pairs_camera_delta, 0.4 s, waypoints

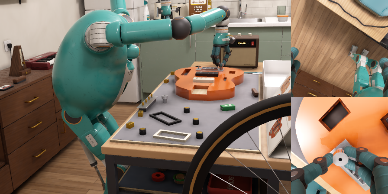R 364 -163 1784, 5 96 29, -82 21 -53, 14, tips 0 -17 145, 12 15 146, -12 14 146. L 124 -394 2209, 5 96 29, 22 27 -94, 126, tips 0 75 145, 12 -74 147, -12 -74 147. Base. Camera 1324, -4 -96 -29

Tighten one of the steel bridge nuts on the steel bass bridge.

R: position x=+0 y=-1 z=-1 rotation rx=+1.8 ry=+38.7 rz=+11.7 grip=-14 thumb thumb_x=+0 thumb_y=+15 thumb_z=-6 index index_x=+0 index_y=-9 index_z=-4 middle middle_x=+0 middle_y=-13 middle_z=-4 | L: position x=+0 y=-1 z=+0 rotation rx=+0.0 ry=+0.1 rz=+0.0 | base forward=+0 left=+0 turn_left=+0.1
